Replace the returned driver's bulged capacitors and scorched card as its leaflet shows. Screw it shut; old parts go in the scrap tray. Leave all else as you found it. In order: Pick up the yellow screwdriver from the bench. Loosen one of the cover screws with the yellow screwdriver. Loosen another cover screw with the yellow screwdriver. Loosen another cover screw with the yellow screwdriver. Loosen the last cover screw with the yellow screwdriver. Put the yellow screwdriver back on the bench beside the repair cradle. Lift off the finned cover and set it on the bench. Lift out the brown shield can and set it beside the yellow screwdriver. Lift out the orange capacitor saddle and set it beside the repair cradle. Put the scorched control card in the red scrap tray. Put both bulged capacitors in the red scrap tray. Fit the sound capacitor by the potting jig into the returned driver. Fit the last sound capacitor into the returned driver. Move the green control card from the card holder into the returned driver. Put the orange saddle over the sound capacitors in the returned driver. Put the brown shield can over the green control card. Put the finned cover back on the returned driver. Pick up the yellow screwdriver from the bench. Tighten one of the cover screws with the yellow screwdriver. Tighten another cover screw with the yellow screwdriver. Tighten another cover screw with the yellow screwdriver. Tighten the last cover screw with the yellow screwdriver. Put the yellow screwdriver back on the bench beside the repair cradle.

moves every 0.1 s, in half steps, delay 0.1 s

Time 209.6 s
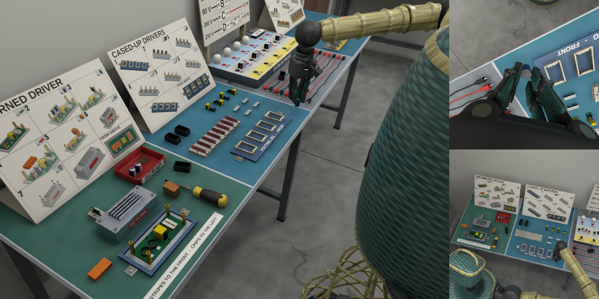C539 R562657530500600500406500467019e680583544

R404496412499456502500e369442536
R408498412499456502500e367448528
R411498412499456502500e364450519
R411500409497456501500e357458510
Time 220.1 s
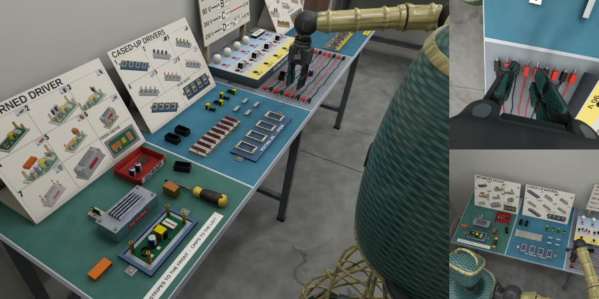C539 R570661568499600499424500565034e687587540

R567498612504556498500
R567498612503556499500
R568498611501556498500
R567498608501554498500
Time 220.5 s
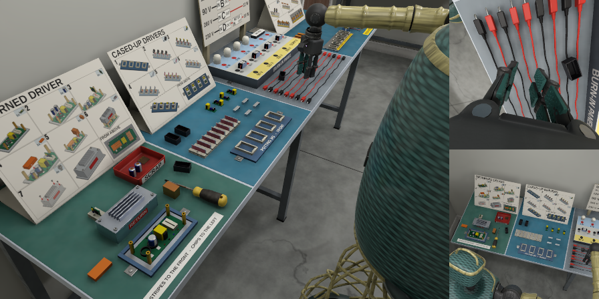C539 R585661592499600499457501590034e693590537

R559496598504550498500
R550498583504544498500
R534502559504532498500
R521508534503520499500
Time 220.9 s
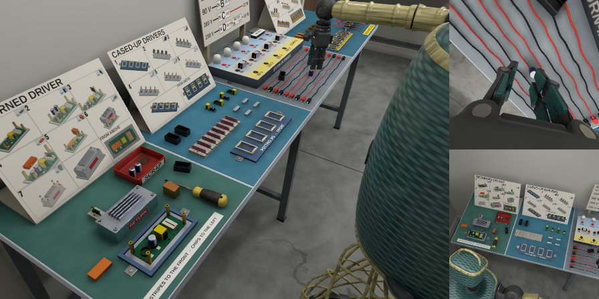C539 R599661614499600499492501600034e692590538

R507504511503510499500
R499496494
hold
hold
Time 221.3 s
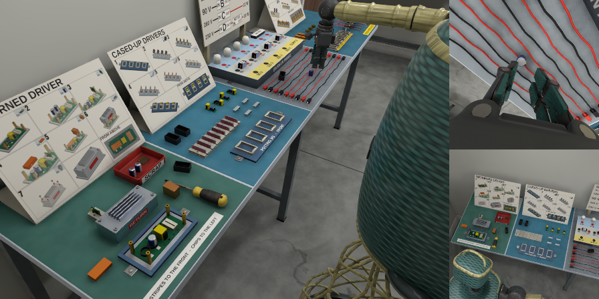C539 R602664620499600499502501600034e692590538

R484506476501486498500
R479522470501474498500
R484530476498480499500
R492528486498492499500
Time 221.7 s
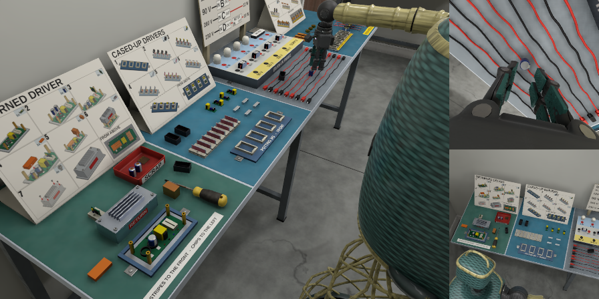C539 R601666618500600501493499600034e693591537

R497518493
hold
hold
hold
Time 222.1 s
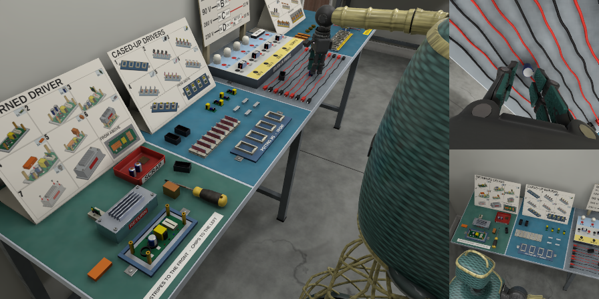C539 R600669616500600501490499599034e692590538

hold
R499504494
R497506493
R495508492
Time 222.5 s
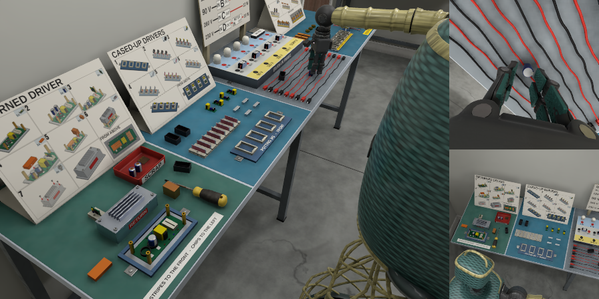C539 R600669616500600501489499599034e692590538

hold
hold
hold
R499502494500500500479
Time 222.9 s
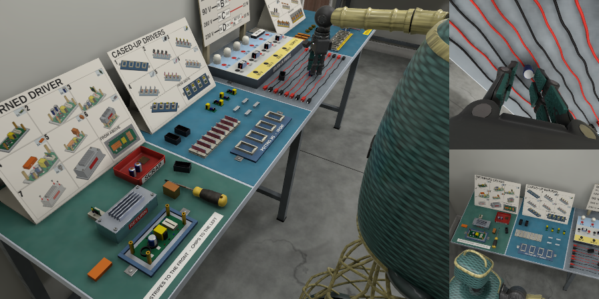C539 R599670616500600500489500599034e692590538

hold
hold
hold
hold
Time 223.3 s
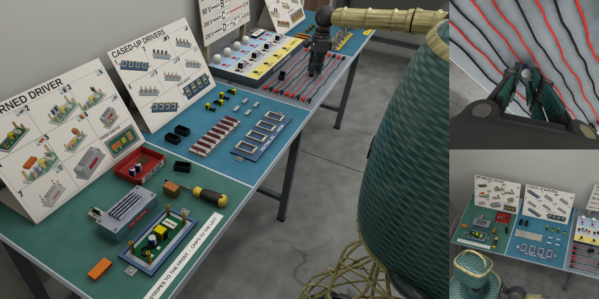C539 R600670616500600501490499599019e692590538

hold
R498502496497500501493
R498502496497500501504
hold
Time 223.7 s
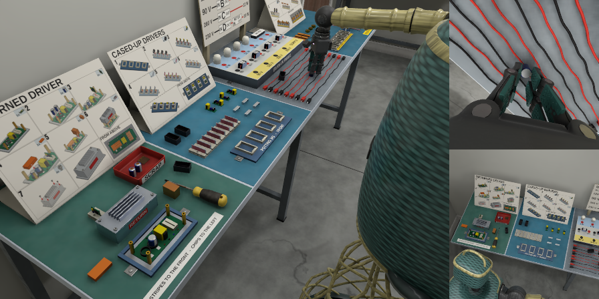C539 R599670616500600500490500599019e692590538

hold
hold
hold
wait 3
R499502497
